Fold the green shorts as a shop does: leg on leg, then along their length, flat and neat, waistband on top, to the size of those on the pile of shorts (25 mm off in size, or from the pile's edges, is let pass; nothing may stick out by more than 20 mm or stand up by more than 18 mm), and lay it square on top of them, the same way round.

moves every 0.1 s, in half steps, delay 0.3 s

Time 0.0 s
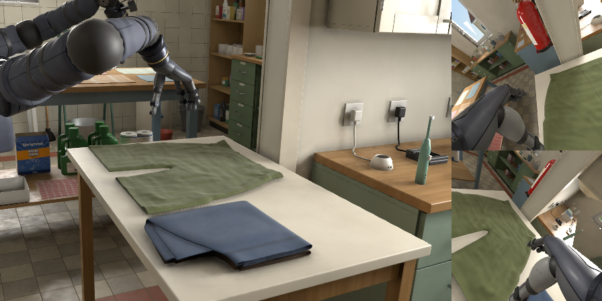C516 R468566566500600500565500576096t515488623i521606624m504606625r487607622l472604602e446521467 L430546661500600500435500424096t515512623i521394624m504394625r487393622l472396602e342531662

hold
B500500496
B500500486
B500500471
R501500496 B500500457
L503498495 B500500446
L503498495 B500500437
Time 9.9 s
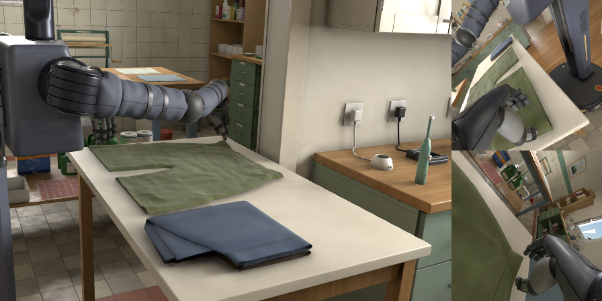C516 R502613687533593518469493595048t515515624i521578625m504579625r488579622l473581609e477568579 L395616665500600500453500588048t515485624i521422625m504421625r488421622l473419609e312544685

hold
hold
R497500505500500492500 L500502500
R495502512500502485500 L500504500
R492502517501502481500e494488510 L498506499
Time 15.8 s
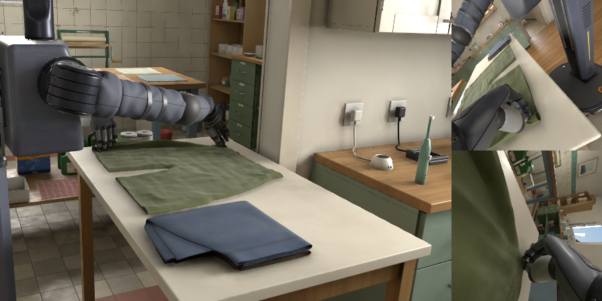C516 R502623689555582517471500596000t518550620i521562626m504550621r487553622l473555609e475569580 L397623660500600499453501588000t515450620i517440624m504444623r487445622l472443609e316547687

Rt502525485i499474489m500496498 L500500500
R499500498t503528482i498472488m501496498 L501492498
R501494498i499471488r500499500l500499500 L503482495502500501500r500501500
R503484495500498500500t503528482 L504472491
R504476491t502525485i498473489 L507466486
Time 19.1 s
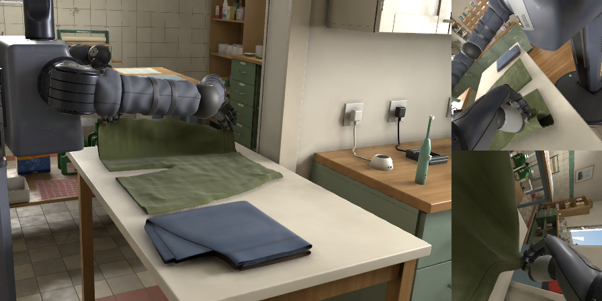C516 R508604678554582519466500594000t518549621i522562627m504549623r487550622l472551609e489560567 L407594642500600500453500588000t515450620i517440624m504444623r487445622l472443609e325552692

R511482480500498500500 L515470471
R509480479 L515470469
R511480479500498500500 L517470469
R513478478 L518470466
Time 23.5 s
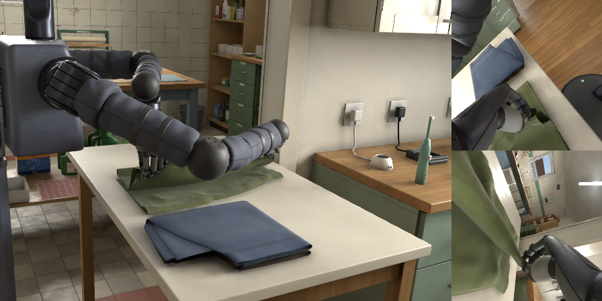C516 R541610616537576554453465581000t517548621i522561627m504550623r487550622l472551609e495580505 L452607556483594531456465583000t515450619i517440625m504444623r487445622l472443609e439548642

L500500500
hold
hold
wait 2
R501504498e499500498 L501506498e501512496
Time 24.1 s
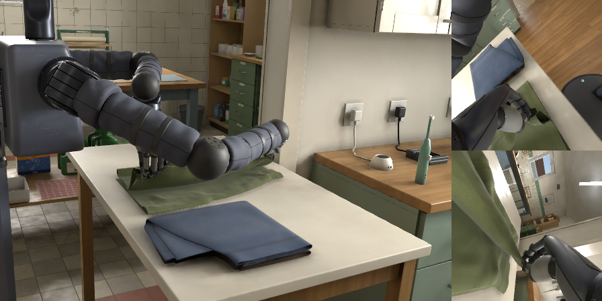C516 R540610616537576554453466581000t517548621i522561627m504550623r487550622l472551609e495580505 L452607557483594531456465583000t515450619i517440625m504444623r487445622l472443609e439549641

R502510493e499500498 L502514493e502524491
R506516490e497504497 L504522491502500501500e503532487
R506518490 L506526490e502534485
R506520490 L505528488e500544485
R505518488 L506528490502502499500e498548486
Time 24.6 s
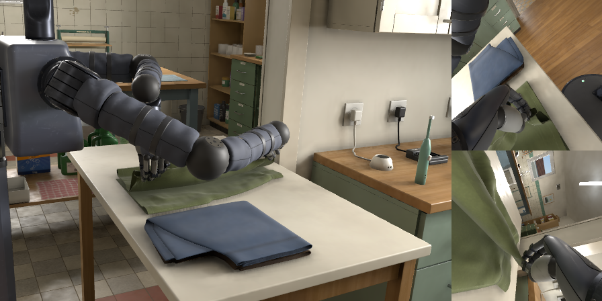C516 R541612615537576553453466581000t517548621i522561627m504550623r487550622l472551609e495580505 L452609556483594531456465583000t515450619i517440625m504444623r487445622l472443609e439552641

R505520488 L505526488e498544484
R506518490 L505524488e498534484
R504514493 L504522491e498528486
R504512493498500501500 L502518493502500499500e497524490
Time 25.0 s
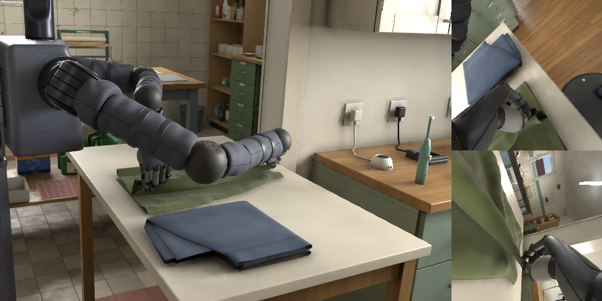C516 R542616613537576554453466581000t517548621i522561627m504550623r487550622l472551609e494582504 L454615553483593533457463582000t515450619i517440625m504444623r487445622l472443609e439561638

R503508495 L501510498
hold
L500500500
hold
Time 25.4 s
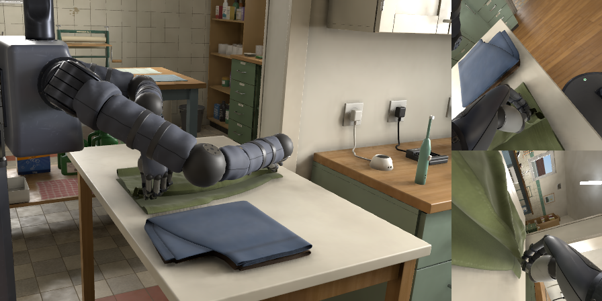C516 R543619611537576553453466581000t517548621i522561627m504550623r487550622l472551609e493584504 L455620551483593533457463582000t515450619i517440625m504444623r487445622l472443609e439567635

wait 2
L501500496493500498500t505475484
L504502493486500493500t503485492i502517494m500504499r500498500l500499500
L503504495479500489500t501503501i503507498m500499501r500495500l500496500
L502504499474500486500t500518504i503498500m500494502r500492500l500493500
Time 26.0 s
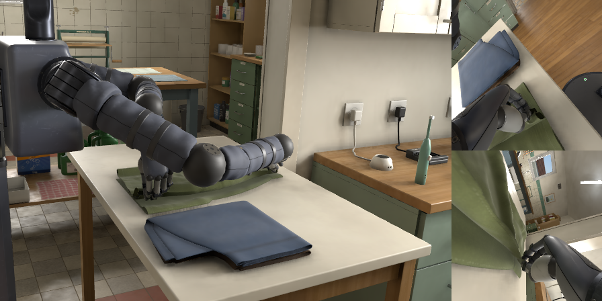C516 R543619611537576553453466581000t517548621i522561627m504550623r487550622l472551609e493584504 L455620551483593533457463582000t515450619i517440625m504444623r487445622l472443609e439568634

L500504500471500485500t499520505i502498500m500493502l500493500
L499504498471500485500t499519504r500496500
L501504496471500485500t499509502i500496501m500496501r500496500l501496500
L503504495471500485500t500504500i500496500m500496500r500496500l501496500
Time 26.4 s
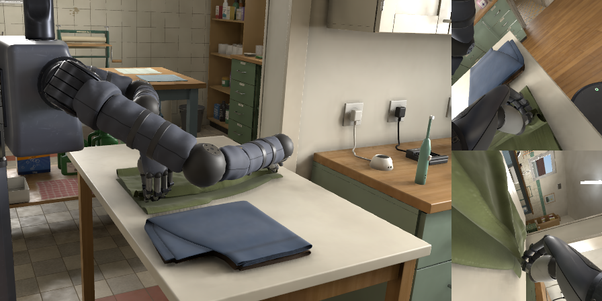C516 R543619611537576553453466581000t517548621i522561627m504550623r487550622l472551609e493584504 L456621550490598519455478586000t516455621i520440625m504442624r487441622l472439609e436572641

L504502493471500485500i500496500r500496500
L504500491472500487500r500498500l500498500
L507500488472500487500m500499500
L509498485476500486500
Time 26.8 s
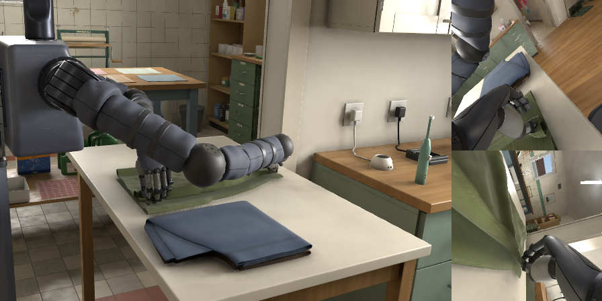C516 R543619611537576553453466581000t517548621i522561627m504550623r487550622l472551609e493584504 L457621548503600495454506588023t515473625i521435625m504435625r487434622l473432609e430580650

L508498483479500489500
L509498481481500492500
L511500479486498493500
L511500479490500494500
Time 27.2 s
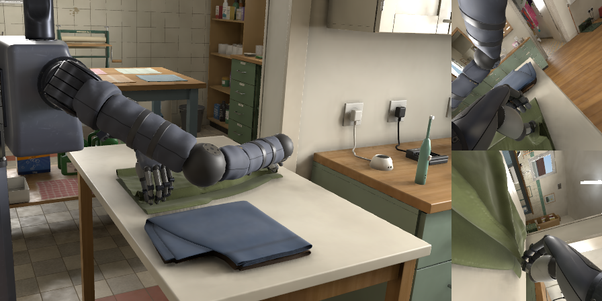C516 R543619611537576553453466581000t517548621i522561627m504550623r487550622l472551609e493584504 L459621544513596476456528585025t515473624i521433625m504433625r487433622l473431609e423589654

L512500476495500497500
L512500476
L512500476
L511498479
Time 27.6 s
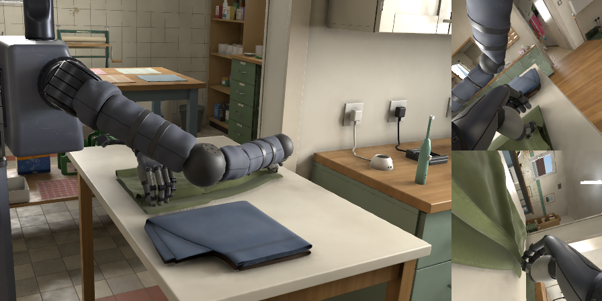C516 R543619611537576553453466581000t517548621i522561627m504550623r487550622l472551609e493584504 L461621539517593467457537582025t515474624i521433625m504433625r487433622l473431609e420594652

L511500480
L510500483
L505500488
hold
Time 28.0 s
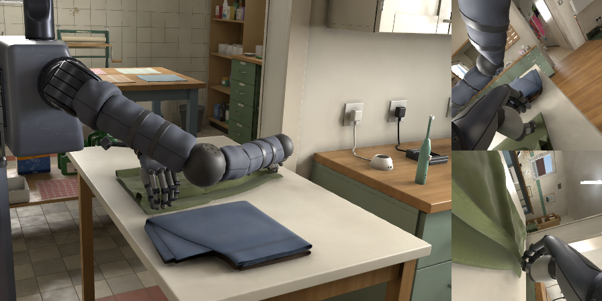C516 R543619611537576553453466581000t517548621i522561627m504550623r487550622l472551609e493584504 L463621535517593467457537582025t515474624i521433625m504433625r487433622l473431609e422595647

hold
hold
R501500496 L501496502
R502500493 L500494500l500499500
R502498493 L500492500502500499500
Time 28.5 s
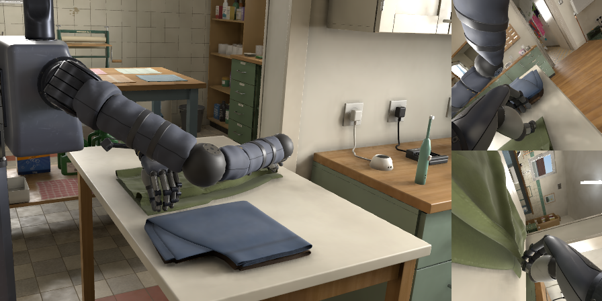C516 R543619611537576553453466581000t517548621i522561627m504550623r487550622l472551609e493584504 L465620532517593467457537582025t515474624i521433625m504433625r487433622l473431609e424595645

R503498495 L500492500t500501500i500499500m500499500r500499500
R501496498t499505498i499487496m500502501r500502500l500503500 L502490499502500501500
R501498498t499494501i499493497m500506501r500507500l500506500 L502490499m500499500r500499500l500499500
R501496498t498484503i499500499m500511502r500511500l500509500 L502490499502500501500
